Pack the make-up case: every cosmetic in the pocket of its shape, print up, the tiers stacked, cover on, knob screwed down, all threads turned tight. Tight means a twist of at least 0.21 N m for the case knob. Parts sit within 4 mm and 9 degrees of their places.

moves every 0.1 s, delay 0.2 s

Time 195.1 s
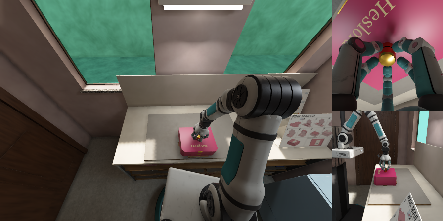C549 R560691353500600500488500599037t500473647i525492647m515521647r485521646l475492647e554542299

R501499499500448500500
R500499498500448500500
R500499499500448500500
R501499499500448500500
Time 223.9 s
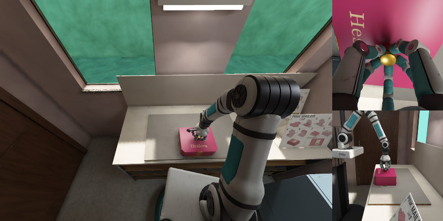C549 R560692353500600499578500562024t500481646i519491646m514515647r490518645l481497646e554542300

R500497501500529500500l526496484
R500497501500520500500i478519483m477482483r508477486l527494484
R500497501500515500500i479520483m476483483l527492484
R500497501500513500500
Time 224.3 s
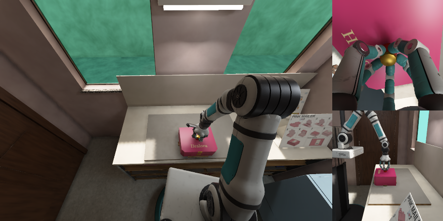C549 R560692353500600500596500527024t500481646i519489646m516513646r493519645l481499645e554542300

R500499499500498500500i479521483m475484483r506476486l528490484
hold
R501499499500499500500i479522483m474485483r506476486l528489484
hold
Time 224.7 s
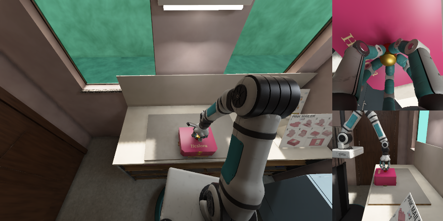C549 R560692353500600500597500524024t500481646i519490646m516514647r492518645l481498645e554542300

Ri479522483m474485483r506476486l528488483
Rt500515492i480513487m479485487r508481489l524492487
R500499499500500500500t500506497i492503496m492495496r502492497l509499496
R500499499500498500500t500500499i499497500m500501500r500501500l500501500
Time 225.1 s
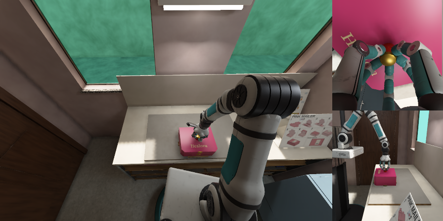C549 R560692353500600500597500525024t500480646i521496646m515514646r492518645l481497645e554542300

R500499498500497500500t500499500i500497500m500501500l499500500
R500499498500497500500i500497500m500501500r499501500
R500499499500497500500t500499500l500499500
R501499499500497500500t500498499i501497499m501502499r498501499l498498499
